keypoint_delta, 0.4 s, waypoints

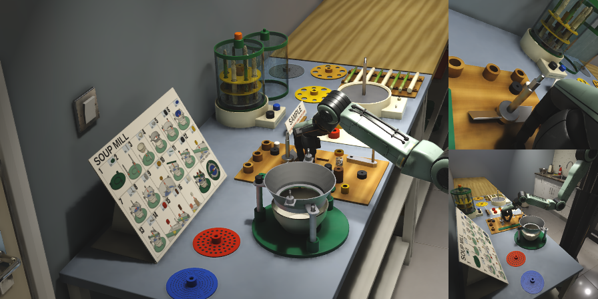R 173 1031 1737, -2 100 3, -34 -3 94, 5, tips 19 37 149, 21 71 150, 8 52 85, -13 49 75. Base. Camera 1059, -3 49 87, 100 6 0

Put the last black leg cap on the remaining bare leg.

R500492499499500506502500496t501507499i501494498m500500495r500501496 B500500500
